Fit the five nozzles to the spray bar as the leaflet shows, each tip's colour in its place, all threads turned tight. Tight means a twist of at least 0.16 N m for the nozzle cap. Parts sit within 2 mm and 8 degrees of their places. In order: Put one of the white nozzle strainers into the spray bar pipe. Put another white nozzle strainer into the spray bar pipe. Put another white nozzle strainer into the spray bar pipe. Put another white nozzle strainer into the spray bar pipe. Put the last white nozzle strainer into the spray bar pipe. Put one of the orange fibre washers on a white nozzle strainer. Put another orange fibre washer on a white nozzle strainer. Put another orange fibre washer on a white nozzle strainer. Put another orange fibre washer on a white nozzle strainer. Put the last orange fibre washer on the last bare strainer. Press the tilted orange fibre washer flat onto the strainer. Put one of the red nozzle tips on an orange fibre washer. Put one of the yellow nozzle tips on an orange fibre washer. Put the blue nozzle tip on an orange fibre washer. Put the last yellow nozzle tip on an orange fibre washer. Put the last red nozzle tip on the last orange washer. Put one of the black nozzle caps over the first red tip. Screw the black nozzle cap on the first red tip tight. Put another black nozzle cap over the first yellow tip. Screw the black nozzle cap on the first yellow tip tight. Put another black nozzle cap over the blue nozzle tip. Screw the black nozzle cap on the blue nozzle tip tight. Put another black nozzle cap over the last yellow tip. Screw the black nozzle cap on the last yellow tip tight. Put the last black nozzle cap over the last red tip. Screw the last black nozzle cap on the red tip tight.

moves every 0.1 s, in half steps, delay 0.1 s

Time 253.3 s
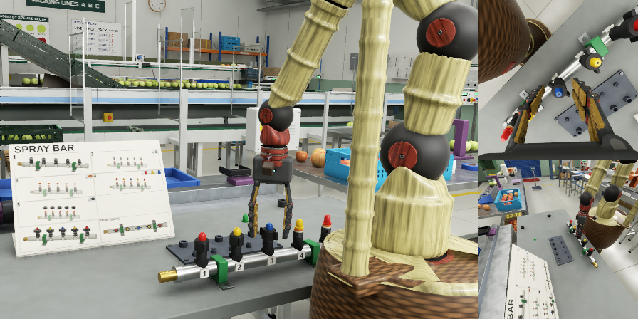C510 R523592534500600500400500497063e566435498

R502496501500388500500
R503498500499388502500
R503498500500386500500
R503498500500386500500
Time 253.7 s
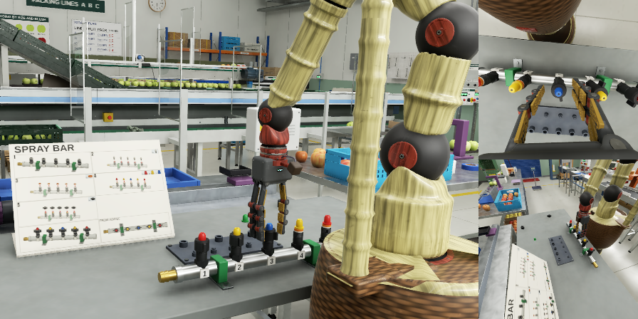C510 R523591534500600500435500424063e566435498

R503498500500388500500
R503498500500388500500
R503496500500388500500
R501496498500388500500
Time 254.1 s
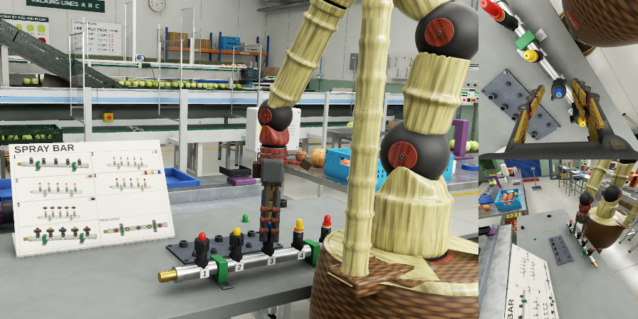C510 R523592535501600500512500401063e566435498

R501498498500388500500
R501498498499386502500
R503496500499386502500
R503496500500388500500
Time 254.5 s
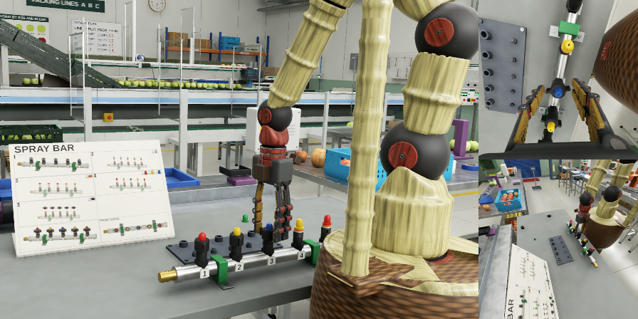C510 R522592534500600500582500443063e566435498

R504498498500388500500
R503498497500388500460
R501496498500388500460
R503496500500396500460
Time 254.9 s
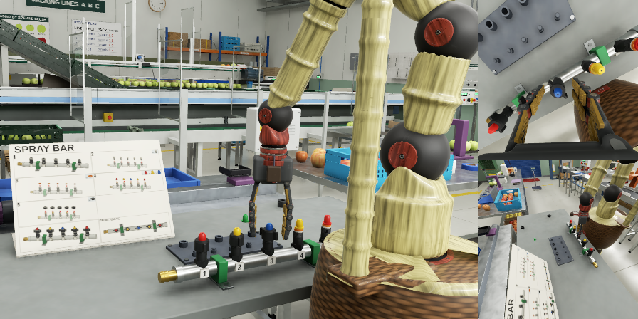C510 R522592534500600500598500522063e566435498

R503498500499434502500
R503498500499474502460
R503496500500496500460
R503496500502502501460
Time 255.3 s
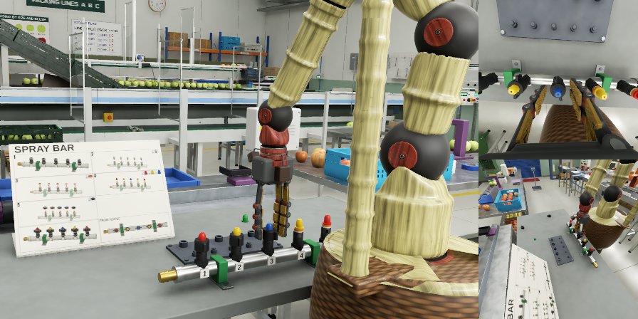C510 R522592534500600500581500559044e566435498

R501496498502502501461
hold
hold
R503498500500546500500
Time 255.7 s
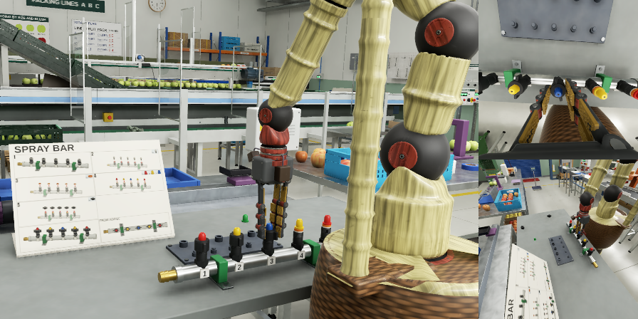C510 R522591534500600500581500558032e566435498

R503498500500590500500
R503498500500610500500
R503498500500610500500
R503498500500610500500
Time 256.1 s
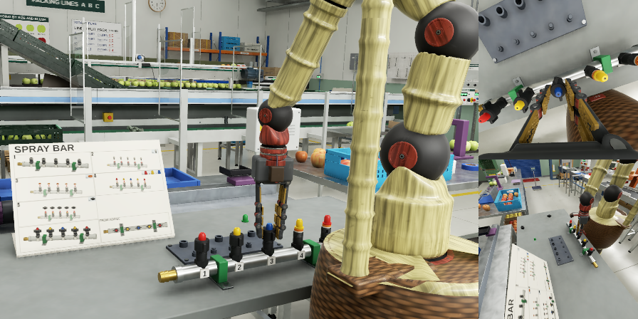C510 R522592534500600500600500499032e566435498

R502498501500610500500
R502498501500612500500
R502498501500612500500
R502498501500610500500
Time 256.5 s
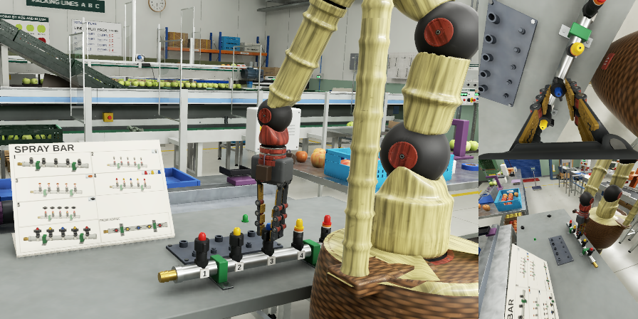C510 R522592534500600500568500426032e566435498

R503498503500610500500
R503498503500612500500
R503498503500612500500
R503498503500610500500
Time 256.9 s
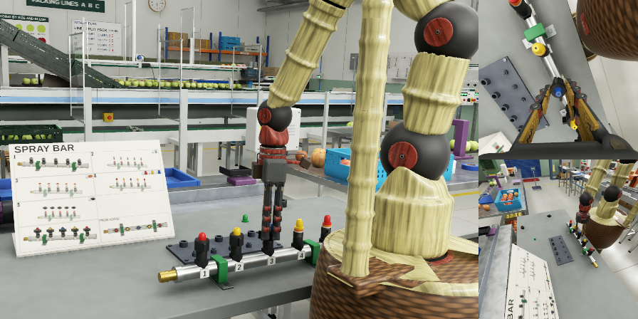C510 R522592534500600500493500400032e566435499

R503498503500610500500
R504498501500610500500
R504498501500612500500
R504498501500612500500
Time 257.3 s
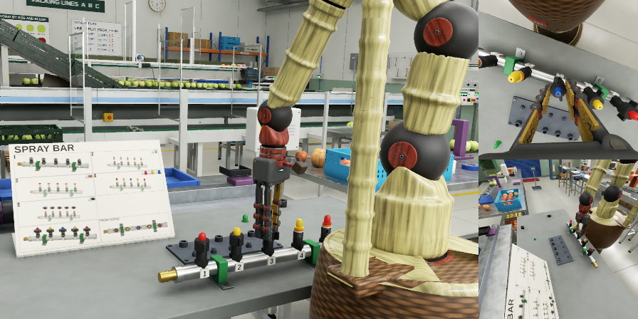C510 R522592535500600499423500437032e566435499

R504498501501608498500
R504498501501592498500
R504498501500574500500
R505498504502556501500
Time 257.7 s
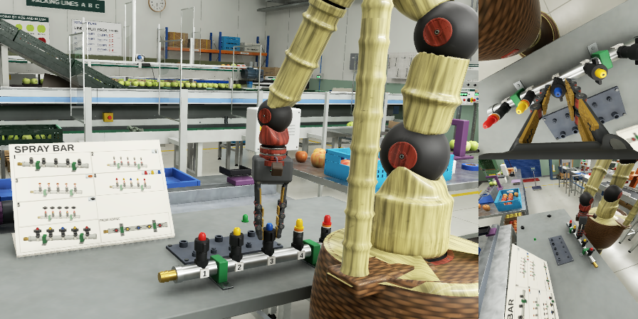C510 R522592534500600500400500503033e566435499

R504498501500538500500
R504498501501518498500
hold
hold
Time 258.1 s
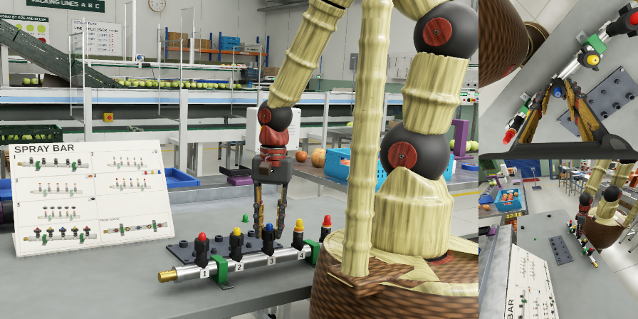C510 R522592535500600499403500524033e565435499

R504498501502504501510
hold
hold
hold
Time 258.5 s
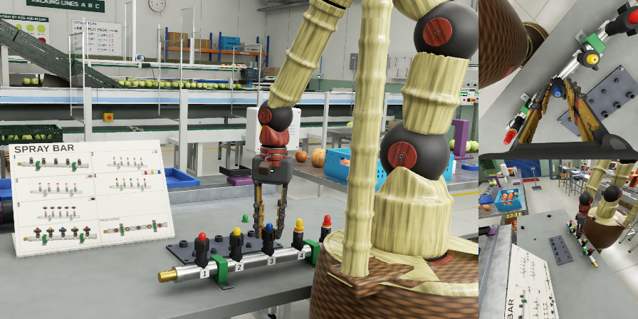C510 R522592535500600500403500525035e566435499

hold
hold
R503496497
hold
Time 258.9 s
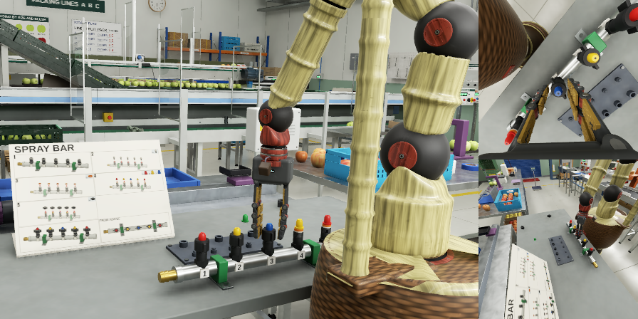C510 R523592535500600500403500526043e566435498

hold
hold
R503488500
R503476500
R503466500
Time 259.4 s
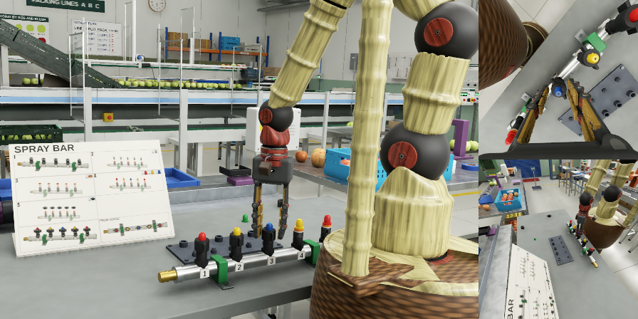C510 R523591535500600500403500526043e567434497

R503460503500500500505
R506452518
R508446540498502499500
R512454571500504500500
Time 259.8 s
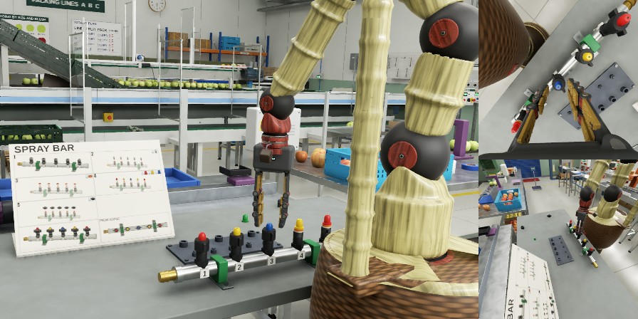C510 R523582537500600500403500526045e573431494

R514470597500504500500
R518484608500504500500
R518492610501506498500
R520498609
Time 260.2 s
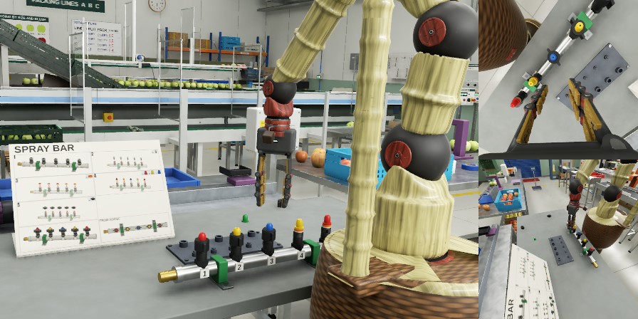C510 R526576558499600499404499529048e570432503

R521502607501504498500
R521506607501504498500
R520508609503504500500
R518510610503504500500
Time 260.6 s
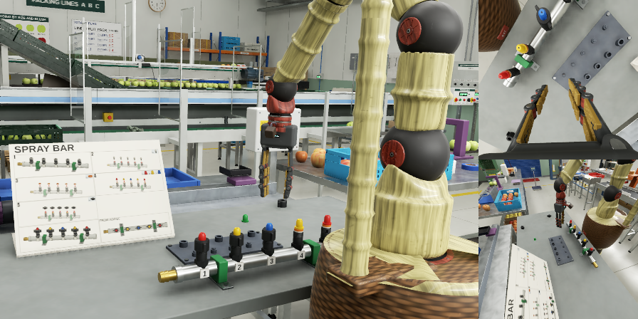C510 R529577581500600498405500532048e567437518

R520512609503504500500
R520514609504506498500
R518514608
R518514608503504500500
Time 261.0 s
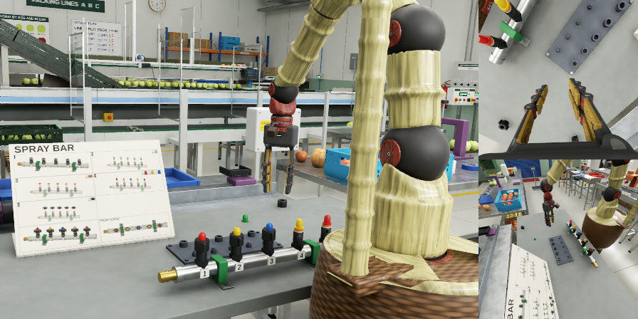C510 R533580604500600499407501536048e565444533

R518516608503504500500
R518516608503506500500
R518516608
R518518608503504500500
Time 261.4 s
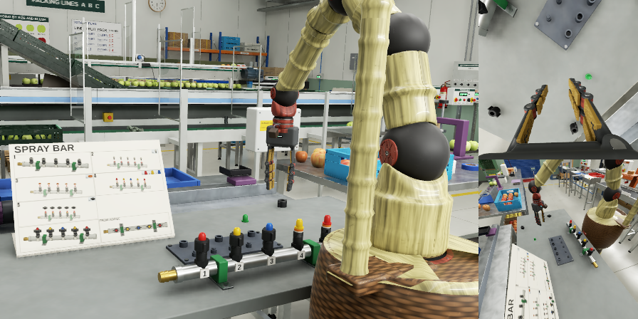C510 R537583627500600499408501539048e564454549

R517520606503504500500
R517520606503504500500
R517520606503504500500
R517520606503506500500
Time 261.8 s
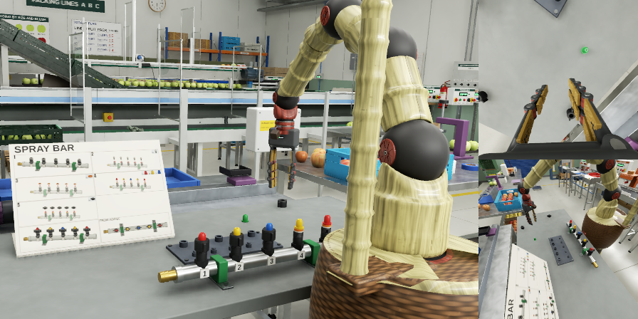C510 R540588650500600499409501541048e565468565

R515522605
R516524604503504500500
R513526598503504500500
R511526578504504501500
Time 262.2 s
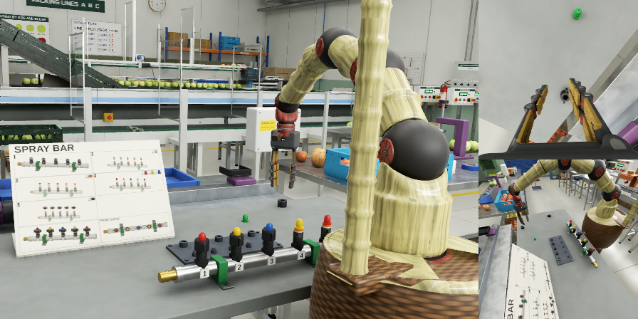C510 R544593673500600498410501544048e565489579

R507524555
R503524525503502500500
R499524504
R498522496
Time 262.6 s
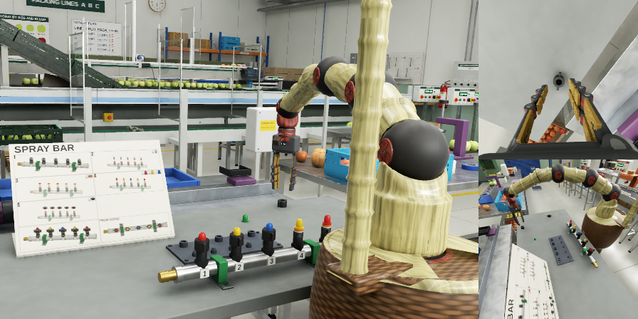C510 R545599684500600499411501546048e566501585

R498512496
R498504496
hold
hold
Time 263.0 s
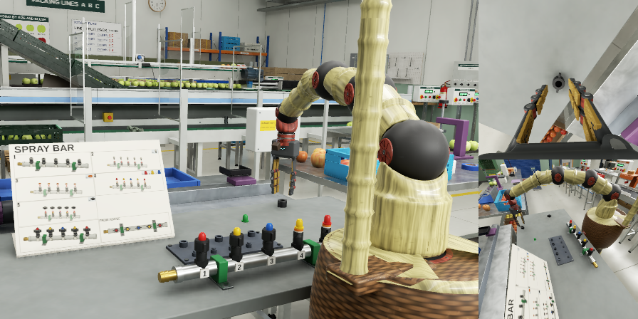C510 R545602684500600499411501546048e566502585

R501496496
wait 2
R497496495
R496496492
hold
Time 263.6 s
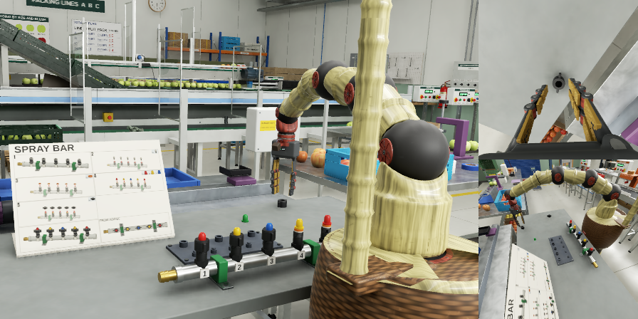C510 R545602684500600500411500546048e565501585

hold
hold
R501510498500502500500
R503526500502506501500
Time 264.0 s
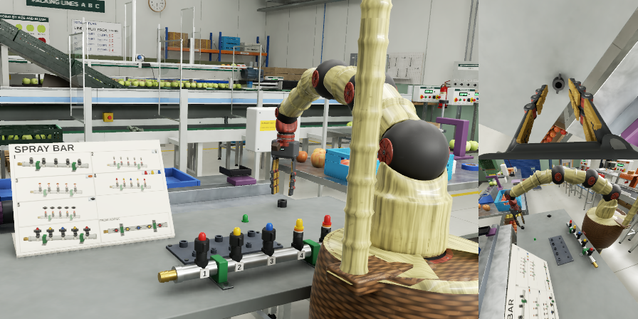C510 R545602683500600500411500546048e566502585

R503542497
R501542496500502500460
R498532496500500500460
R498514496500500500460
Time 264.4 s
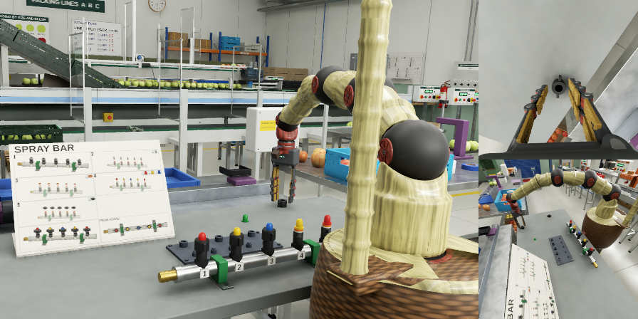C510 R545611684500600499413500549048e566507586

hold
R501496496500500500460
R501494496502500501464
hold
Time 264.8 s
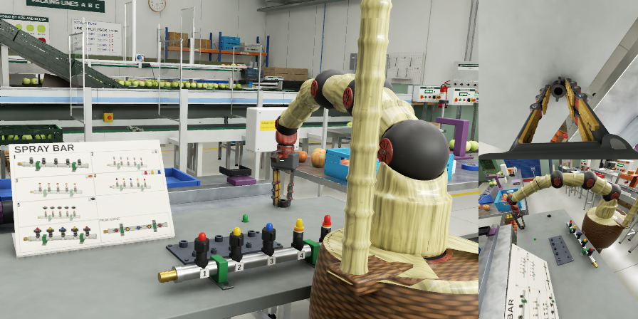C510 R545612684500600499413500549032e566507586

hold
hold
hold
R500484497
R501472493501496498500
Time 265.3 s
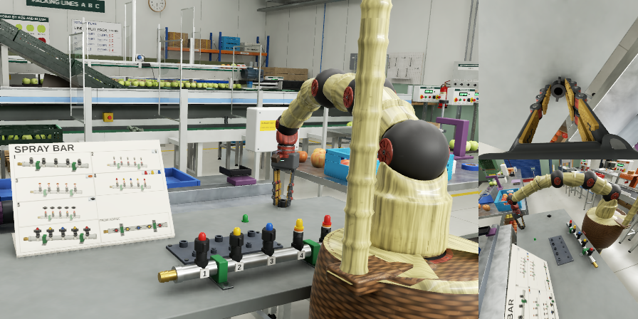C510 R545612684499600500413500549032e566506586

R500462474501482498500
R498460449500462500500
R497458425500442500500
R498458408498428499500
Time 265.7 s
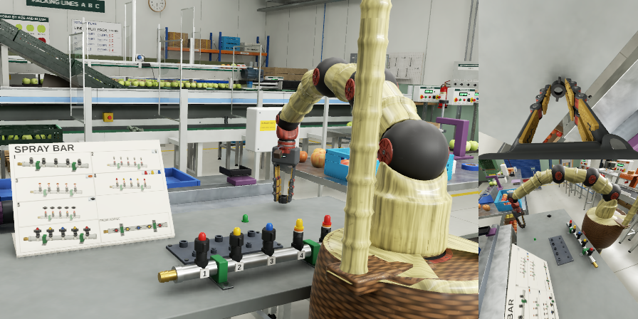C510 R545605677500600501405499531032e566491580

R498462395498418499500
R499462391497412500500
R498464388496412499500
R498464388497412497500
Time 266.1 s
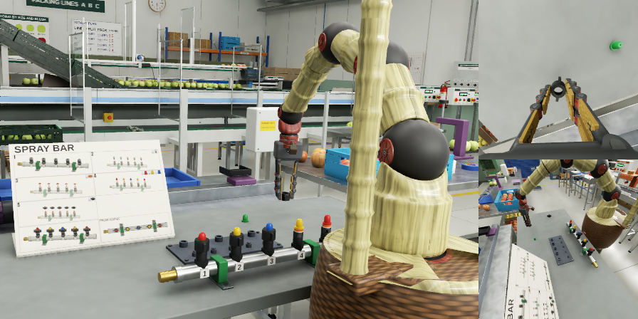C510 R545598655499600501404500471032e566470566

R498466388497410497500
R500466386497410500500
R500468386497412500500
R497468387497412500500
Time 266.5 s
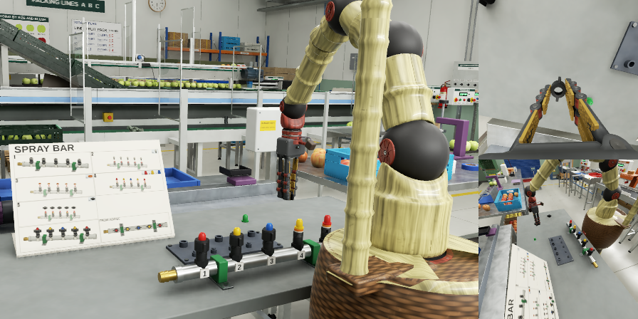C510 R545591631500600501442501418032e567455549

R497468387497410497500
R498468388498410499500
R500470386497410500500
R500468386497412500500
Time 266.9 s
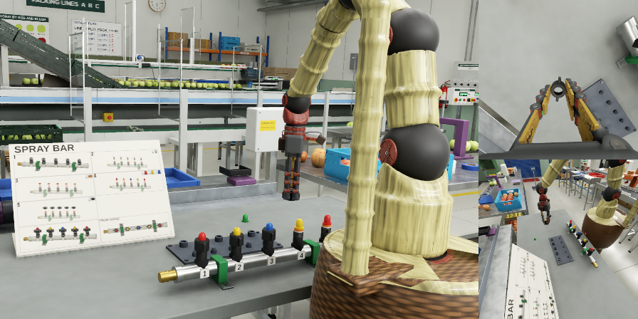C510 R544585608500600501504501400032e569444532

R498470388496412499500
R500470389497410497500
R498472388498410499500
R500472386497410500500
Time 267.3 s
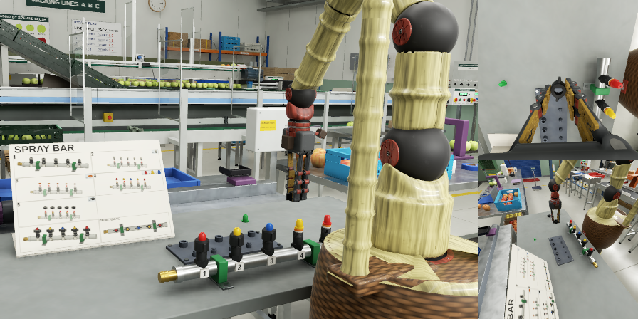C510 R544580584501600501565500424032e573435513

R500472386497412500500
R500472389497412500500
R500474389497410500500
R499476391496412499500
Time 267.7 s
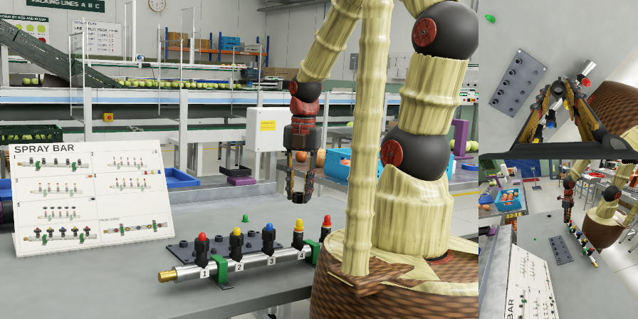C510 R543575559500600502598500479032e580430493

R500484408496426499500
R501494432497444500500
R500506462496468502500
R501514486497488500500
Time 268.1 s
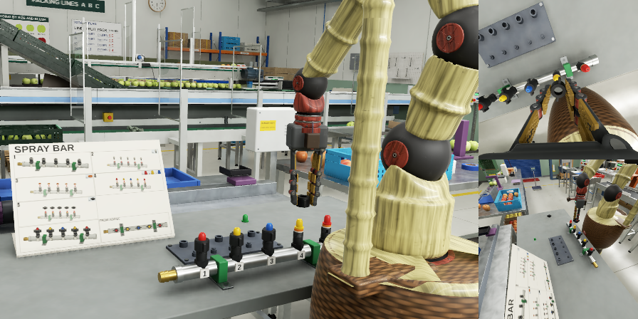C510 R543573542500600501596499528032e585429483

R500514500
R502510501
R503504500
hold
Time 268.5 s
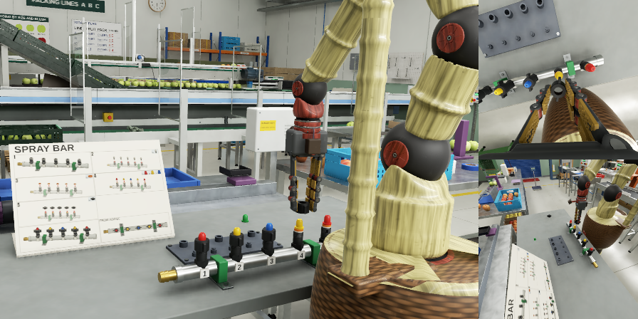C510 R543576541500600500595500530032e584430485

hold
R503496500
hold
hold
hold
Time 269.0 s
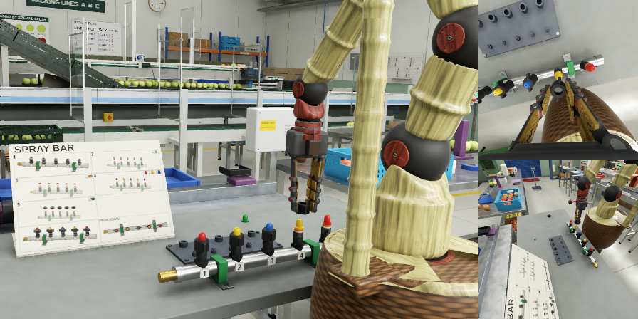C510 R543576541500600500595500530032e584430485

hold
R504498501
R506498502
hold
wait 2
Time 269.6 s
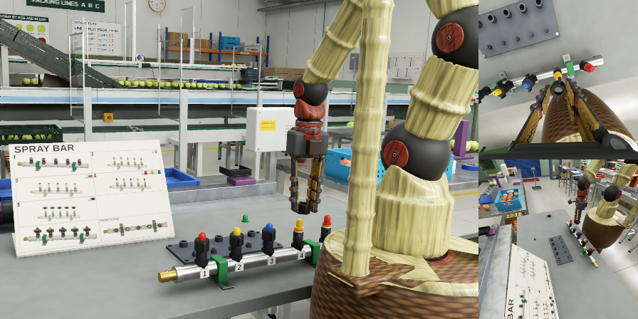C510 R543576541500600500596500530032e584430485

R501502506
R499508514
R498512519
R496512517
R498510512
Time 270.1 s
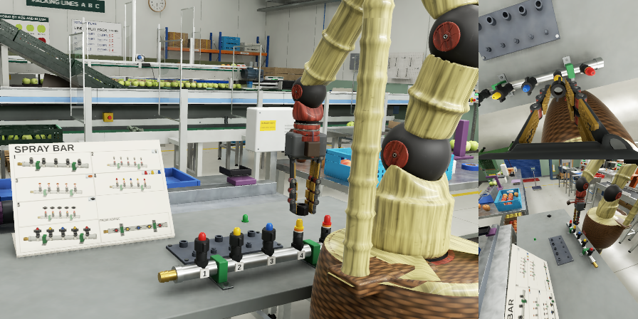C510 R542579545500600500595500530032e580431490

R502508504
R504510498
R504512498
R503518500
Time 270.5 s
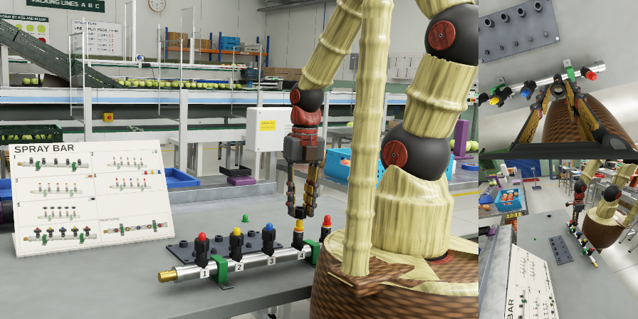C510 R542581546500600500595500530032e579431492

R503522500
R503520500
R503516500
R503514500
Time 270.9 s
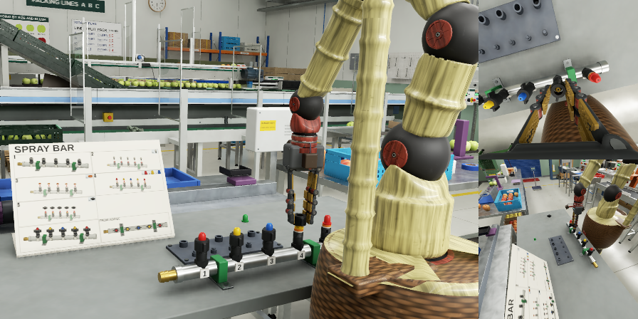C510 R542586546500600500595500530032e576433496

R501514498
R501514498
R503512500
hold
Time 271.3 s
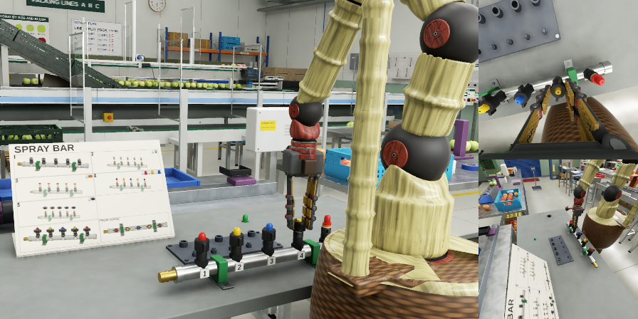C510 R542590546500600500595500530032e574434499

hold
R503502503
hold
hold
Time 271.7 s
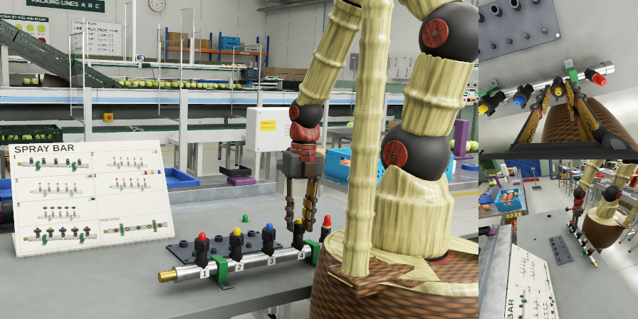C510 R542590546500600500595500530032e574434499

R502504501500544500500
R503504500500588500500
R503504500502608501500
R503504500500610500500
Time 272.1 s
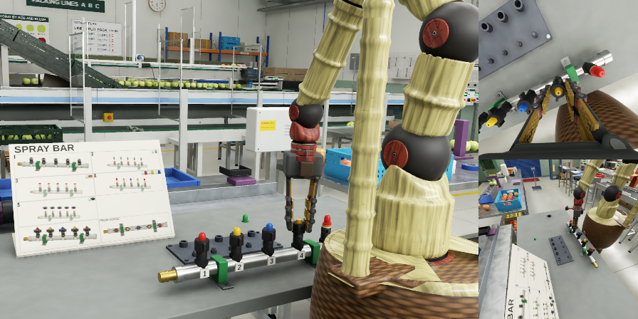C510 R542590546500600500599500490032e574434499

R502504501500610500500
R502504501500610500500
R502504501502610501500
R502504501502612501500
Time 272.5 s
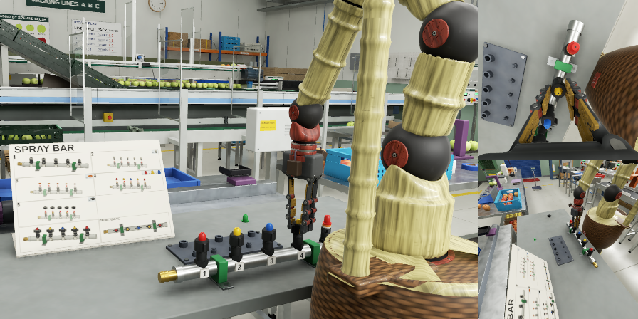C510 R542590546500600500562500421032e574434499

R502504501500612500500
R502504501500610500500
R502504501502610501500
R502504501502610501500
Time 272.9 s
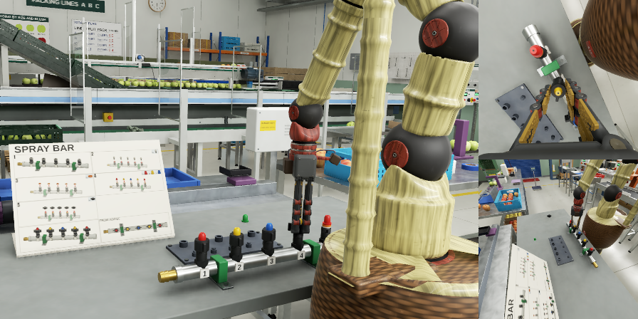C510 R542590546500600500486500401032e574434499

R502504501502612501500
R502504501502612501500
R502504501502610501500
R502504501500610500500
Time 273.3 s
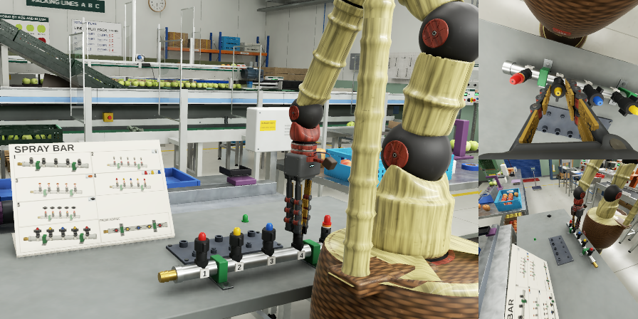C510 R542590546500600500419500442032e574434499

R502504501500610500500
R502504501503610500500
R502504501503612500500
R502504501502612501500
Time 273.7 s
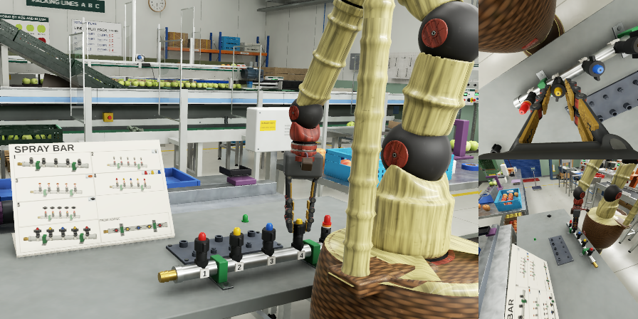C510 R542591546500600500402500518032e574434499

R502502501502610501500
R502502501500610500500
R502502501500610500500
R502502501502612501500
